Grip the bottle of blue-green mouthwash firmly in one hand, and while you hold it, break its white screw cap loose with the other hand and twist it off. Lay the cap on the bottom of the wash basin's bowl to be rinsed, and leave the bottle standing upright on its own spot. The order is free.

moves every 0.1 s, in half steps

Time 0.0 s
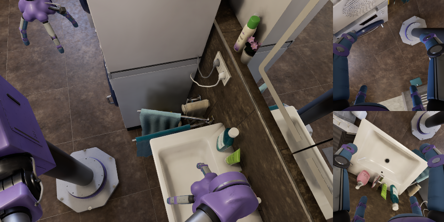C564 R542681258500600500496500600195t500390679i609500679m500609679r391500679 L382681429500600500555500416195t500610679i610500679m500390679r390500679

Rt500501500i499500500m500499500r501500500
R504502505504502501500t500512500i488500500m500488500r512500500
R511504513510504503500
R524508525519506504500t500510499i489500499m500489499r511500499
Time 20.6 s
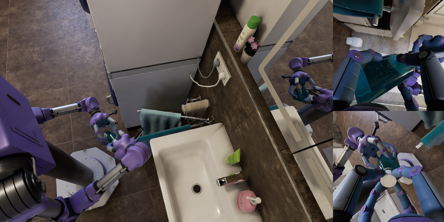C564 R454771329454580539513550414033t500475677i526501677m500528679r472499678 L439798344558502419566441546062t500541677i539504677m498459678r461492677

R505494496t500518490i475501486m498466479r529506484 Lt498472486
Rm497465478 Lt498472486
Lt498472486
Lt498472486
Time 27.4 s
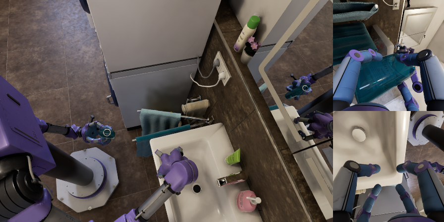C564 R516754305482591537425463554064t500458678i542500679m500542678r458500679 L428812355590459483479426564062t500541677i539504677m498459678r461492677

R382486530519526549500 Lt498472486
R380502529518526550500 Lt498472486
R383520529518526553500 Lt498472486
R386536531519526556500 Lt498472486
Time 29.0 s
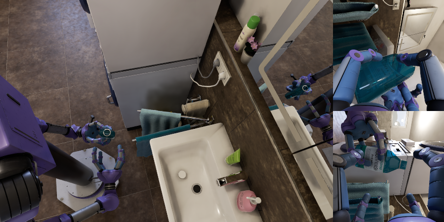C564 R436804327493490599573432499166t500407679i593500679m500593679r407500679 L428812355590459483478426564062t500541677i539504677m498459678r461492677

R449548550510528527500 Lt498472486
R470526562506518519500 Lt498472486
R489508573502508511500 Lt498472486
R499496573 Lt498472487
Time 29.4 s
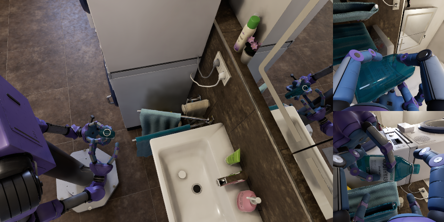C564 R429811339510484598582445483167t500407679i593500679m500593679r407500679 L428812355590459483478426564062t500541677i539504677m498459678r461492677

R506490564 Lt498472487
R505492551 Lt498472486
R503496534 Lt498472486
R503496520t500508500i494500500m500493500r507500500 Lt498472486
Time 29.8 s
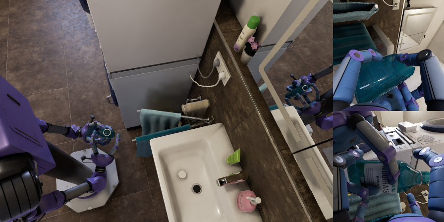C564 R430809351510485598582445483167t500407679i593500679m500593679r407500679 L428812355590459483478426564062t500541677i539504677m498459678r461492677

R501498508500500500500t500513500i489500500m500488500r512500500 Lt498472487
Ri489500500m500488500r512500500 Lt498472487
R500500500t500506500i489500500m500488500r512500500 Lt498472486
Rt500503500i489500500m500488500r512500500 Lt498472486
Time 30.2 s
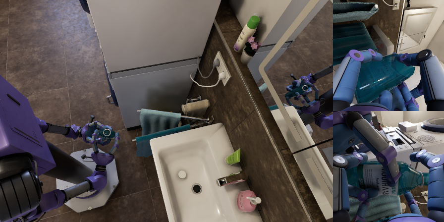C564 R430809352510485598582445483143t500419679i583500679m500582679r418500679 L428812355590459483478426564062t500541677i539504677m498459678r461492677

Rt500503500i488500500m500488500r512500500 Lt498472486
Rt500506500i488500500m500488500r499500500 Lt498472487
Rt500503500i488500500m500488500r498500500 Lt498472487
Rt500498500i499500500m500499500r502499500 Lt498472487
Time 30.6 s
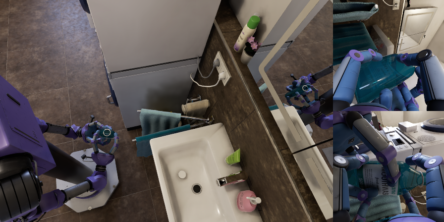C564 R430809352510485598582445483126t500422679i569499679m500568679r424501679 L428812355590459483478426564062t500541677i539504677m498459678r461492677

Rt500511499i482501497m500482497r524499497 Lt498472487
Rt500525497i465501491m501464491r542499492 Lt498472487
Rt500534494i453501485m501453485r550499486 Lt498472487
Ri454502486r544495488 Lt498472487
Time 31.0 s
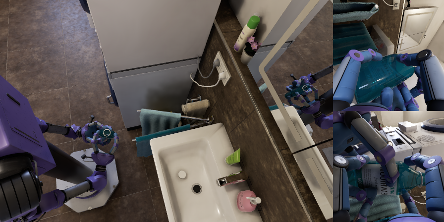C564 R430808352510485598582445483120t500425678i566497678m498564678r434506678 L428812355590460483479426564062t500540677i540504677m499458678r462491677

Ri456505487m503456486r540490489 Lt498473487i461475476m521541475
Ri456506487m504457486r539487490 Lt498473487
Rt500531495i457507487m505457486r539486489 Lt498473487
Ri457508487r540485489 Lt498473487
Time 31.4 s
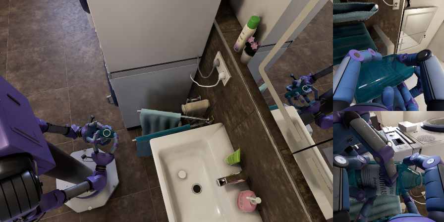C564 R430808352510485598582445483118t500426678i565496678m498564678r434507678 L428812355590460483479426563062t500540677i540504677m499458678r462491676

Lt498474488i461478477m518541476r534528479
Ri457509487m506457486r540483489 Lt499487495i478493491m509522491r519512492
Lt500501500i500500501m500500501r500500501
Ri457510487m507457486r540481489 Lt500502500i502499500m500498500r498500500
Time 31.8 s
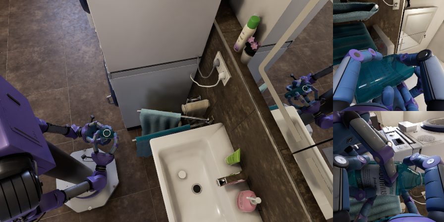C564 R430808352510485598582445483118t500426678i565497678m498564678r434507678 L428812355590460483479426564064t500541677i540506678m499457678r462490677

Lt500504500i504499500m500496500r496501500
Ri458511487m509458486r541481488 Lt500513501i513497500m501489500r485504501
Lt500527501i528496500m501474500r470505501
Rt500533494i459512486m512459486r542482487 Lt500521501i524496501m501478500r470510501
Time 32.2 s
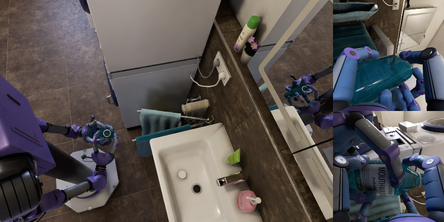C564 R430809352510485598582445484118t500425678i564497678m495562678r433504679 L428812355590459483478426564092t500556679i554503678m499445679r447492678

Li514498500m501487500r484508501
Ri459513486m513460486r542480487 Lm500497500r497505500
Li500499500r502501500
R506496499i458514486m514460486r541479487
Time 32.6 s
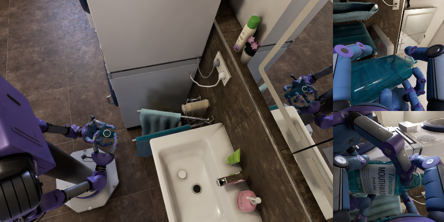C564 R430809352510485598582445484118t500425678i563497678m496562678r433504679 L428812355590459483478426564116t500567679i568501678m500432679r431500678

R514492498
R528486496m515460486r541478487
R542480493
R547472492500498493500i458515486m516461486r541477487
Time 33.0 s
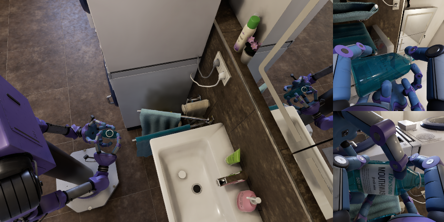C564 R435806351510485598582445484118t500425678i563497678m496562678r432504679 L428812355590459483478426564116t500567679i568500679m500432679r432499678

R542464493497496483500
R530452500495490466500t500532494i458516485m517461486r541476486
R514442505492484453500
R511434513492480453500i458517486m518461487r541475487
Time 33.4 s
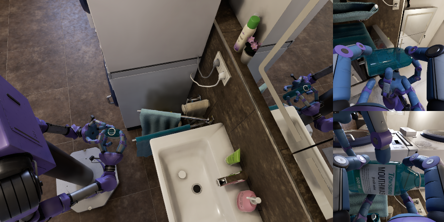C564 R441797351499488599568427492118t500424678i563497678m496562678r432503678 L428812355590459483478426564116t500567679i568500679m500432679r432499678

R518430516491480459500
R539428521489482477500m519462487r540474487
R558428522490490500500
R568426525492500514500
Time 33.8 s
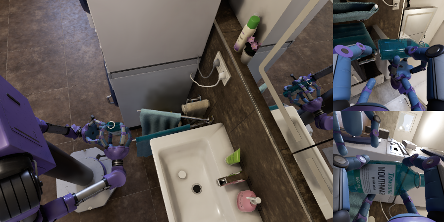C564 R448783354486498599555417506118t500424678i563497678m496562678r432502679 L428812355590459483478426564116t500567679i568500679m500432679r432499678

R569424528494508518500i457518485m521462486
R566424528497518515500
R567424527500526510500
R568424519502534504500
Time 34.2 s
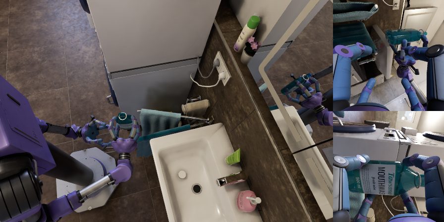C564 R463767360497500600564423502118t500424678i563497678m496562678r432502679 L428812355590459483478426564116t500567679i568500679m500432679r432499678

R569426513502540497500t499532495i457519485m522462486
R574432504503544492500
R581436497504546491500t499533495m523462486
R584444490506548492500
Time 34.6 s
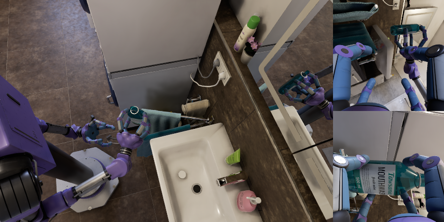C564 R480752361526498597559421483118t500424678i563497678m496562678r432502679 L428812355590459483478426564116t500567679i568500679m500432679r432499678

R588450485506546495500m524462486
R591460480506546495500
R594464477506544495500
R592470475507544497500t499534494i457520485m525462485
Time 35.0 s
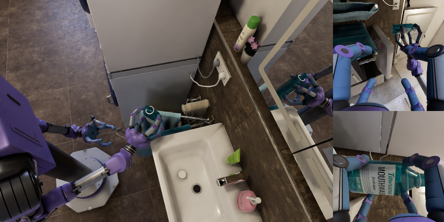C564 R500743357554492584546420462118t500424678i563497678m497562678r432502679 L428812355590459483478426564116t500567679i568500679m500432679r432499678

R596476473509544501500
R597480472508542503500
R597486472508542503500
R578490478508534503500
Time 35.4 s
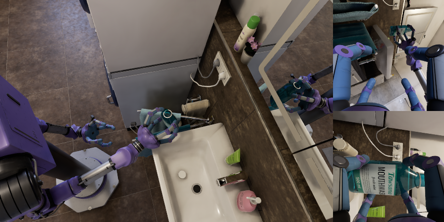C564 R521738350576488564534423446118t500424678i563497678m497562678r432502679 L428812355590459483478426564116t500567679i568500679m500432679r432499678

R551496488505524504500
R533500489503516502500t499533495i457521485m524461485
R527502493502512501500
R527502493502512501500
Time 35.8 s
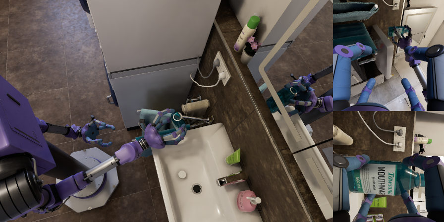C564 R531737348584488553528425440118t500424678i563497678m497562678r432502679 L428812355590459483478426564116t500567679i568500679m500432679r432499678

R526498492503512502500
R525496493504510501500
R537498490504514501500
R566496484506526502500t499533495i458522485m525461485
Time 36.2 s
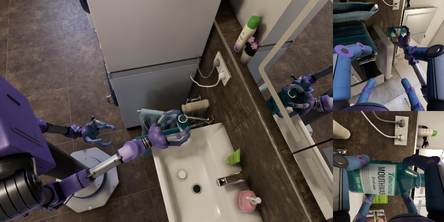C564 R536737346587488547524427437118t500424678i563497678m497562678r432502679 L428812355590459483478426564116t500567679i568500679m500432679r432499678

R591494477506534505500t499533494r540474486
R599496476505538506500t499534494
R599498476505538506500
R599498476503538507500
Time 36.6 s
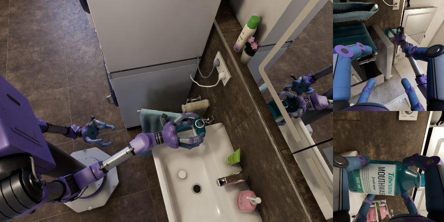C564 R555736340596489525510430429118t500424678i564497678m498562678r432502679 L428812355590459483478426564116t500567679i568500679m500432679r432499678

R601496477501538508500t499533494i457523484
R601496477502536511500
R597498479501534513500
R587504482499528512500t499533494i458523485
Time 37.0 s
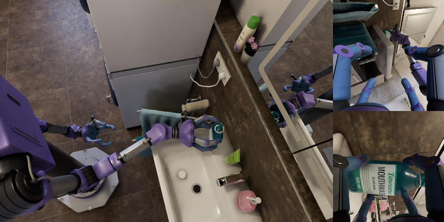C564 R579736333600495496494431428119t500424678i564497678m498562678r432502679 L428812355590459483478426564116t500567679i568500679m500432679r432499678

R573512488500522510500
R552518493501514508500
R534518497500508507500
R519516501t499533495i458523485r541474486
